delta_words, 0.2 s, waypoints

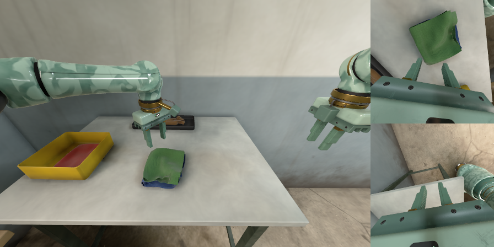R 400 241 288, 1 100 1, 0 1 -100, 29. L -103 283 349, 0 100 0, -64 0 -77, 50. Base. Head 0 32. Camera 1244, 0 52 85, 100 0 0

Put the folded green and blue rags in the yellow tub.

R right 0 L left 1 down 2 cw 2 open 3 B500500500 E499500
